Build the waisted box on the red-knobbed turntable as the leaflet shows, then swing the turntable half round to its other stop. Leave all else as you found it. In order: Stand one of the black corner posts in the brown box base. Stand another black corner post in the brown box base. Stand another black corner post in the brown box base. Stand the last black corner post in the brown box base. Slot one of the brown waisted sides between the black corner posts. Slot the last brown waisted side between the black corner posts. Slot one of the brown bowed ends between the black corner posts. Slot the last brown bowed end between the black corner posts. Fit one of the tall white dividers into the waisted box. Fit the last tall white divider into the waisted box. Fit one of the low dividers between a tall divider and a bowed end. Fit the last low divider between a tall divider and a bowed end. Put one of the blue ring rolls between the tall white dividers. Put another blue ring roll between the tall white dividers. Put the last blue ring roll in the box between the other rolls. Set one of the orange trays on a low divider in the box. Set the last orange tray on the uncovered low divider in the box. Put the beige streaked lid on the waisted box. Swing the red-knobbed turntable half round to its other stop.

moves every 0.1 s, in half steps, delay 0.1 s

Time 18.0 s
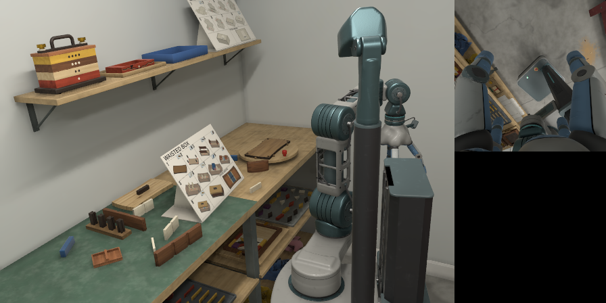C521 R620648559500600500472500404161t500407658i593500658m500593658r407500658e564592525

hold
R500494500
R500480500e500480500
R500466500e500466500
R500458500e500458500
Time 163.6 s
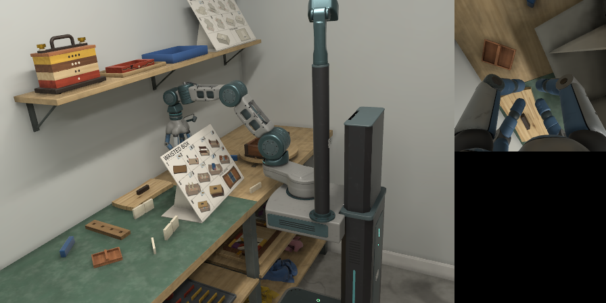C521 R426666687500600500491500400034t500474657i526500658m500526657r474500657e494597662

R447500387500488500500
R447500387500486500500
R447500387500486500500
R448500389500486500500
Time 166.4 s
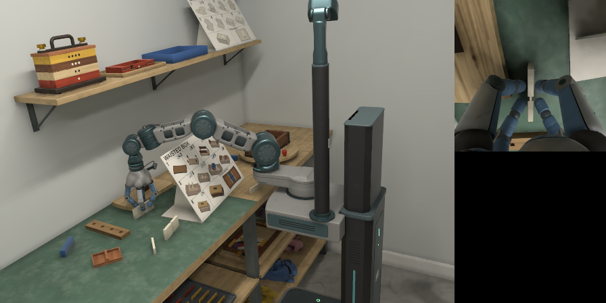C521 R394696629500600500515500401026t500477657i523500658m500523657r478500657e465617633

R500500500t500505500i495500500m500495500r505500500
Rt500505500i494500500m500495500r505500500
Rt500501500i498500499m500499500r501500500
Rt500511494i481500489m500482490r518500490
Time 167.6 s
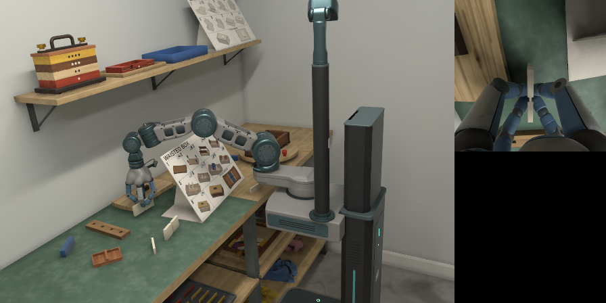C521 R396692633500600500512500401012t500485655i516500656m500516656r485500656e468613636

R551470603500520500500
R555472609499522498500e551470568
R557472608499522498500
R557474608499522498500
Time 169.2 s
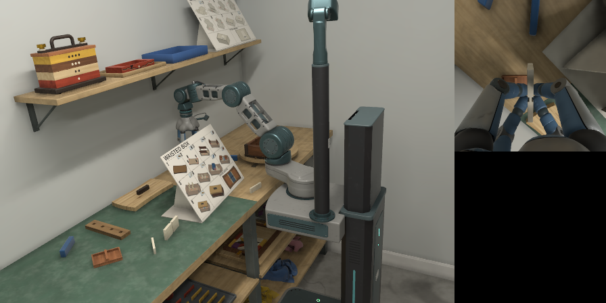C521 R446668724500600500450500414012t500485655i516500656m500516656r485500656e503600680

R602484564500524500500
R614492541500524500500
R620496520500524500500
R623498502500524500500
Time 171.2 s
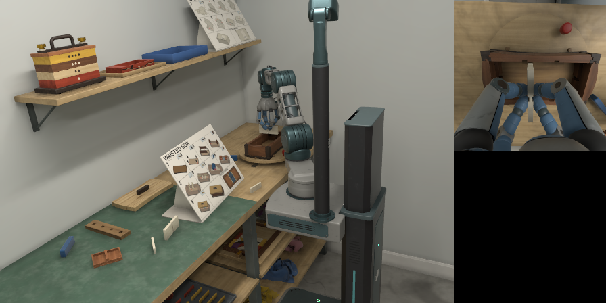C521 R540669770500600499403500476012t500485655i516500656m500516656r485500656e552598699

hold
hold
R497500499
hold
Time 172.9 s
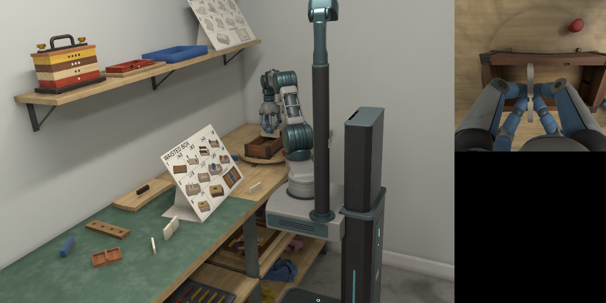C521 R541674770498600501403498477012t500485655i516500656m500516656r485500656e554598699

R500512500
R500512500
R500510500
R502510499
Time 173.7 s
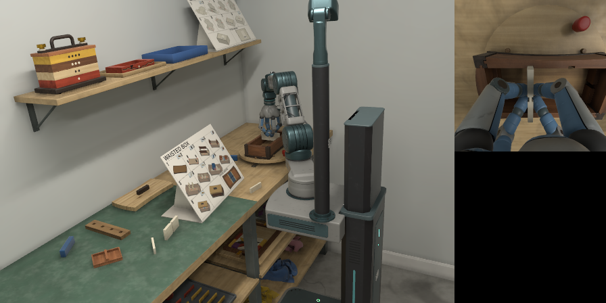C521 R542679770498600500403498477012t500485655i516500656m500516656r485500656e554598700

R499512498
R500510500
R500510500
R500510500
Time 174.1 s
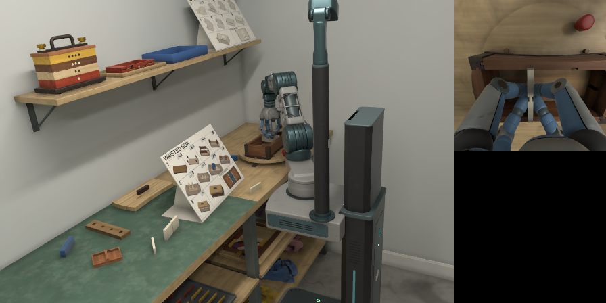C521 R541682770498600500403498477012t500485655i516500656m500516656r485500656e554599701

R500512500
R500512500
R499510498t500524484m501460466r540500467
R499510498
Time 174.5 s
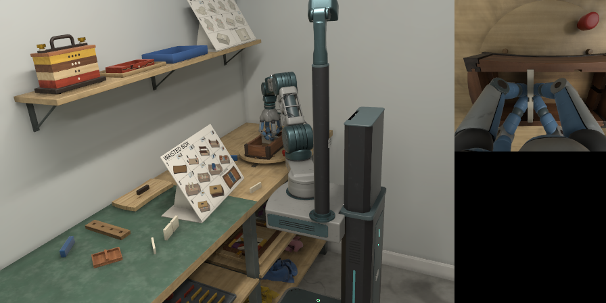C521 R541684770498600500403498477012t500485655i516500656m500516656r485500656e554599701

R500510500
hold
R500502500
hold
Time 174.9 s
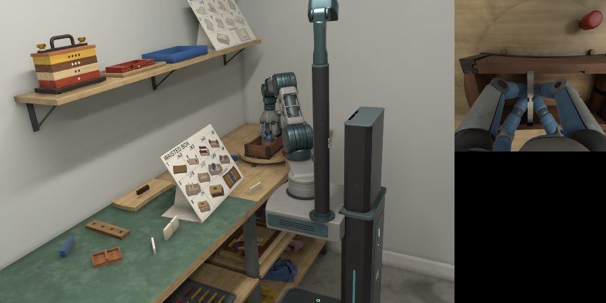C521 R541685770498600500403498477013t500484656i516500657m500516656r484500656e553599702

hold
Rt500513493i477500486m500477486r523500486
Rt500501500i501500500m500501500r501500500
Rt500498500i502500500m500502500r498500500
Rt500496500i504500500m500504500r496500500
Rt500496499r496500499
hold
Ri501500500m500501500
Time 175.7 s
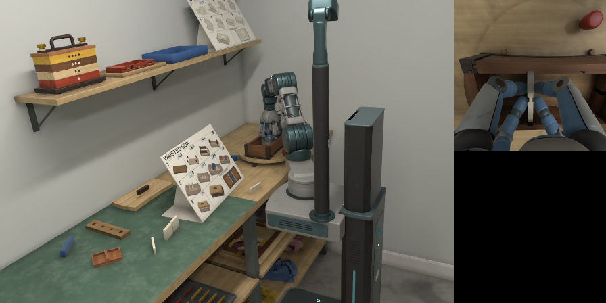C521 R541686770498600500403498477022t500479655i520500657m500520657r479500656e554599702

hold
R500482500t500499501i503500500m500502500r498500501
R500454500t500498501m500503500r497500501
R491436482500504500500t500496502i505500501m500505501r495500502
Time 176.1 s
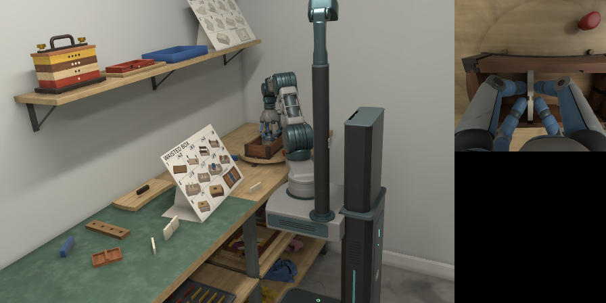C521 R542681770498600501403498477025t500478656i523500657m500522657r478500657e554598700

R477438451500510500500t500496502r496500501
R462444422500514500500t500497501
R454450406498518501500i501500500
R452454398497520499500
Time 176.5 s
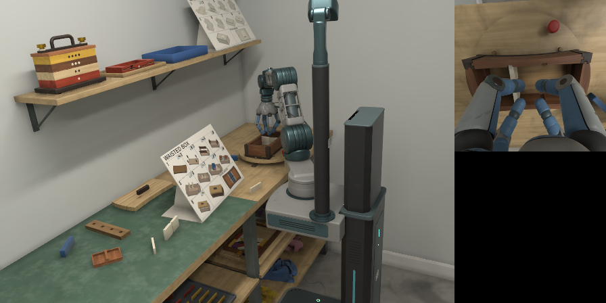C521 R535669756498600502401498486033t500474658i526500658m500526657r474500658e552589686

R450458395497520499500
R448462391497520499500e500474411
R447466390497520499500
R447472390497520499500
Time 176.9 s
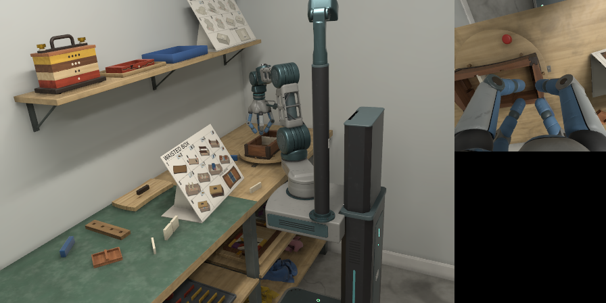C521 R523660731498600502400498503033t500474657i526500657m500526657r474500658e551583667

R442476390497522499500
R442482390496522500500
R444486389497522502500
R442492390498520501500
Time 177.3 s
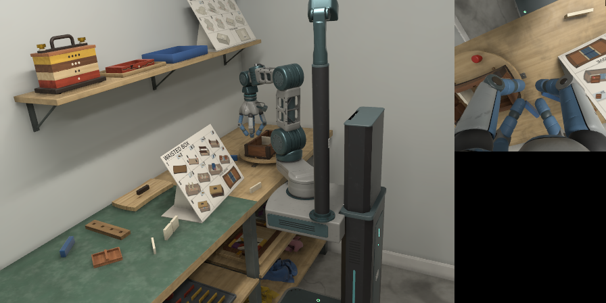C521 R512657711498600501401498517033t500474657i526500657m500526657r474500658e552583649

R441496388497520499500
R441500388497522499500
R441500388497522499500
R441500388497522499500
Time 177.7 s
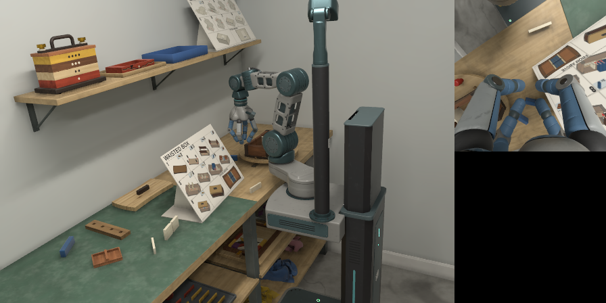C521 R499656685499600501406498534033t500474657i526500657m500526657r474500658e554586638

R439500389497520499500
R439500389497520499500
R441500388497522499500
R441500388498522501500
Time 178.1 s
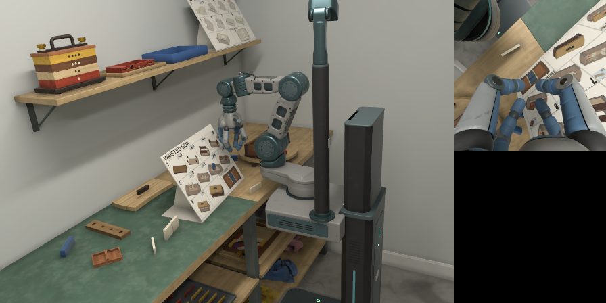C521 R488656665499600501411499546033t500474657i526500657m500526657r474500658e553589633

R441500388498522501500
R441500388498522501500
R441500388498520501500
R441500388497520502500
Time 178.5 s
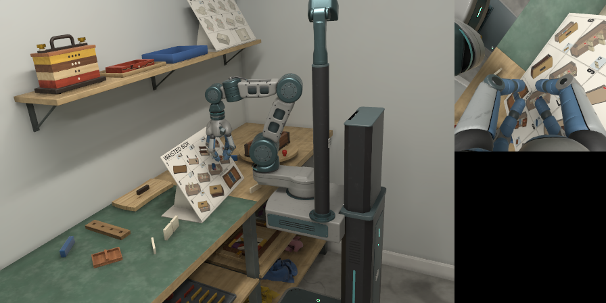C521 R476656641499600501420499560033t500474657i526500657m500526657r474500658e547588629

R441500388496522500500
R439500389497522499500
R438500388498522501500
R438502388498522501500
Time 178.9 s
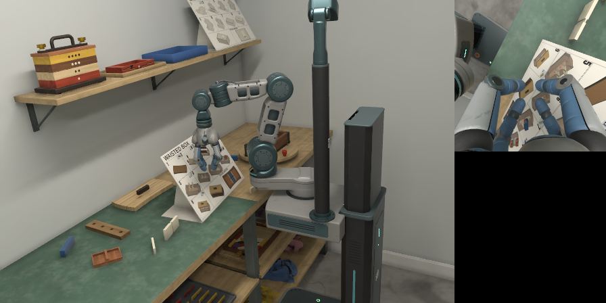C521 R463656618500600501430499572033t500474657i526500657m500526657r474500658e535585623

R439504389498522501500
R434516395498520501500
R426532405498522501500
R419550421498522501500
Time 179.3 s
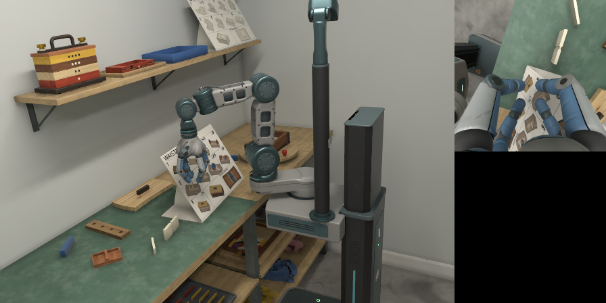C521 R447661594500600500444500583033t500474657i526500657m500526657r474500658e518583613

R415566437498520501500
R419574456499518503500
R428574474499514503500
R442564486499510503500
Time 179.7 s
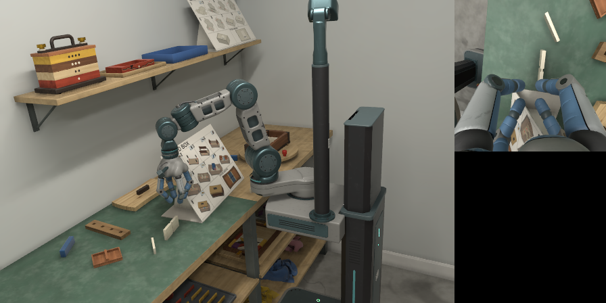C521 R433674586501600501453500588033t500474657i526500657m500526657r474500658e499586605

R459548494499508503500
R476530498
hold
R496502500498500501500
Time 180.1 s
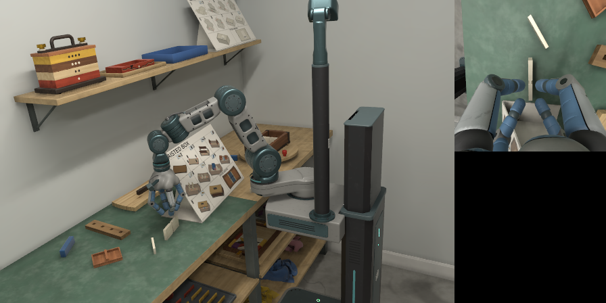C521 R427681586500600500457500590033t500474657i526500657m500526657r474500658e492589603

hold
hold
R501524502
R503546501
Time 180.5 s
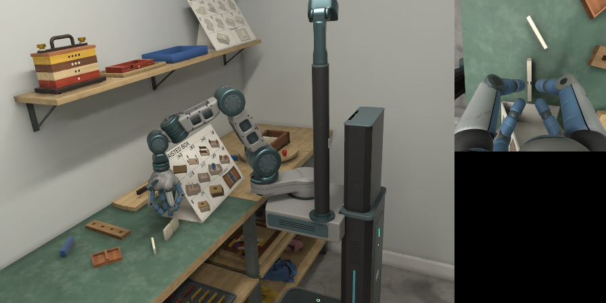C521 R427682586500600500457500590033t500474657i526500657m500526657r474500658e491589603

R500556500
R499550498
R502544499
R500536500t500505500i495500500m500495500r505500500
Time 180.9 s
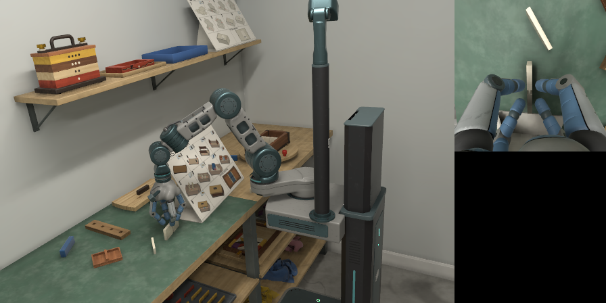C521 R427693586500600500457500590033t500474657i526500657m500526657r474500658e487591602

R500520500
Rt500505500i495500500m500495500r505500500
Rt500505500i495500500m500495500r505500500
Rt500505500i495500500m500495500r505500500
